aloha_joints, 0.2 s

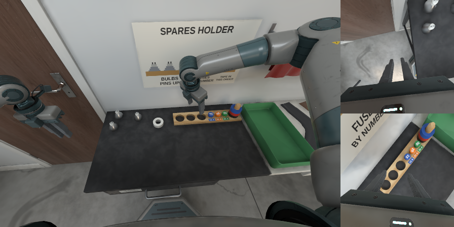R joints 101 28 -112 111 -99 85 -37, 585 -170 922, 16 -27 -95, -86 -51 0, 78. L joints 85 78 -91 120 86 -84 41, 467 446 913, 1 -1 -100, -4 -100 1, 26. Torso joints 702. Base. Head -4 50. Camera 132 -4 1423, 64 -5 -77, -7 -100 0
[1.476, 1.358, -1.589, 2.102, 1.495, -1.468, 0.708, 0.20, 1.757, 0.483, -1.953, 1.941, -1.723, 1.488, -0.647, 0.61, 0.702, 0.000, 0.000, 0.000, -0.069, 0.871]

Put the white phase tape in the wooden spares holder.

[1.476, 1.358, -1.589, 2.102, 1.495, -1.467, 0.707, 0.20, 1.728, 0.375, -1.930, 1.893, -1.711, 1.498, -0.588, 0.61, 0.702, 0.000, 0.000, 0.000, -0.068, 0.871]
